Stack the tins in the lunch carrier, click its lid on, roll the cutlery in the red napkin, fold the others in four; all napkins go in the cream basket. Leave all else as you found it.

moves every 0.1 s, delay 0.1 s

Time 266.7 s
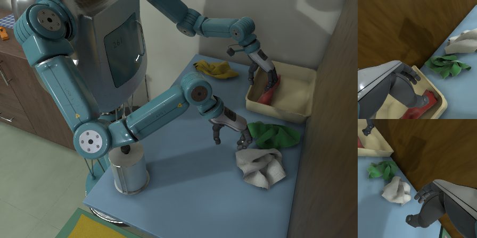C544 R534653384500600500599500484047t515516624i521578625m504578625e446632368 L574663464503600498417504555045t515483625i521423626m504423626e509632534

L480510470500504500500
L480513470499504500500
L481515471499504500500
L482515472500503500500
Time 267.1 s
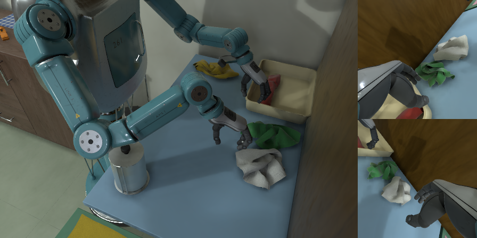C544 R534653384500600500599500484047t515516624i521578625m504578625e446632368 L566668451503600498420504560045t515483625i521423626m504423626e506636527

L483514474500503500500
L485512478500503500500
L490509485500502500500
L494506491
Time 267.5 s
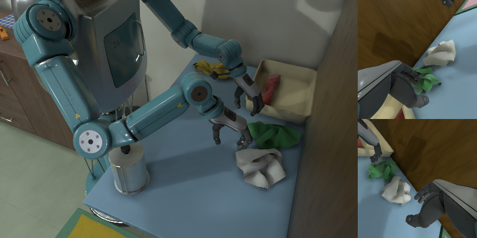C544 R534653384500600500599500484047t515516624i521578625m504578625e446632368 L559673441503600498422504563045t515483625i521423626m504423626e503638520

L497503496
hold
hold
hold
L500501499500502500500
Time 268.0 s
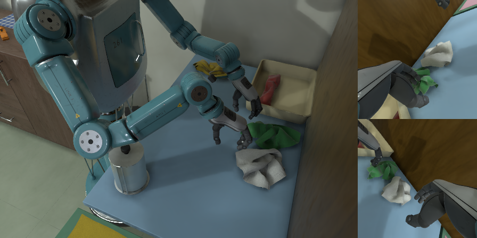C544 R534653384500600500599500484047t515516624i521578625m504578625e446632368 L558674439503600498423504563045t515483625i521423626m504423626e503639518

L500503497500504500500t500498500i500502500m500501500
L500507494500508500500
L500509491500511500500t500497500i500503500m500503500
L499512489500513500500t500495499i500504499m500502499
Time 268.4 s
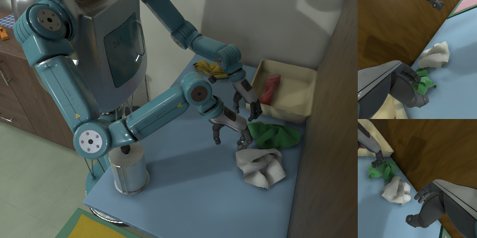C544 R534653384500600500599500484047t515516624i521578625m504578625e446632368 L558677437503600497430504571042t515482625i521425626m504425626e504638518

L499513488500515500500t500498500i500503500m500503500
L499513489500514500500t500497499i500503499m500502499
L500513491500512500500t500492499i500506499m500503499
L500514494500508500500t500499500i500502500m500501500
